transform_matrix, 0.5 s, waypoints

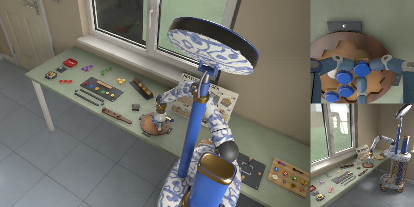R 287 480 36, 0 0 -100, -86 51 0, 30, tips 0 -24 133, 20 11 133, -19 10 133. Base. Camera -763 -34 1352, 64 34 -69, 52 -85 6
matrix: -0.511 -0.859 0.002 0.287 -0.859 0.511 0.002 0.480 -0.003 -0.001 -1.000 0.036; gripper: 0.030; thumb: 0.000 -0.024 0.133; index: 0.020 0.011 0.133; middle: -0.019 0.010 0.133
base: 0.000 0.000 0.000

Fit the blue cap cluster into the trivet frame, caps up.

matrix: -0.505 -0.863 -0.005 0.286 -0.863 0.505 0.005 0.475 -0.002 0.006 -1.000 0.034; gripper: 0.015; thumb: 0.000 -0.014 0.127; index: 0.006 0.003 0.123; middle: -0.006 0.003 0.125
